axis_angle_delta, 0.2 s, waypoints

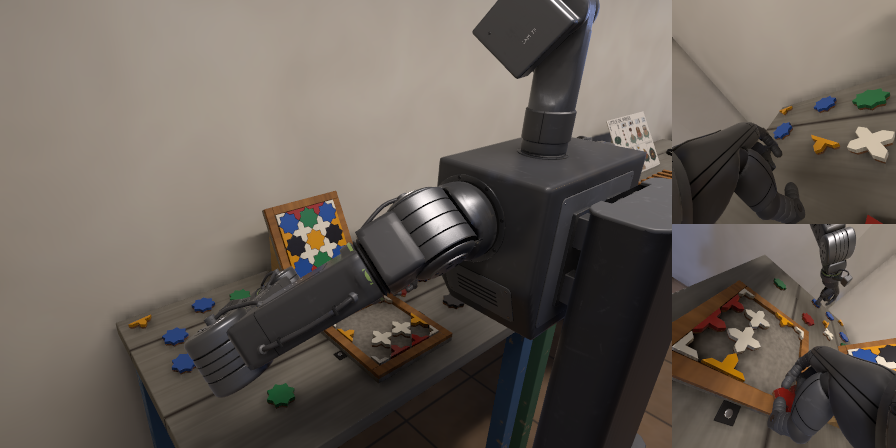R 401 -102 55, -2 -8 -100, 25 96 -8, 6, tips 15 25 90, 15 50 92, 6 37 53, -8 35 47, -18 35 43. L 519 292 53, 26 1 -96, -70 -68 -20, 22, tips 14 -15 91, 13 -64 91, 5 -37 62, -8 -34 55, -18 -33 50. Base. Camera -278 620 695, 73 -55 -41, -60 -80 0

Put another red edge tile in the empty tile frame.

right position: -2.9 6.3 -0.1; rotation: 0.32 -0.05 0.95 6.9; gripper: 0.0; thumb: 0.0 0.7 -0.2; index: 0.1 -0.7 -0.3; middle: 0.0 0.0 0.0; ring: 0.0 -0.1 0.0; little: 0.0 0.0 0.0
left position: 3.8 5.5 -0.1; rotation: -0.25 -0.18 0.95 18.9; gripper: 2.2; thumb: 0.0 0.0 0.0; index: 0.0 0.0 0.0; middle: 0.0 0.0 0.0; ring: 0.0 0.0 0.0; little: 0.0 0.0 0.0
base: 0.0 0.0 0.0
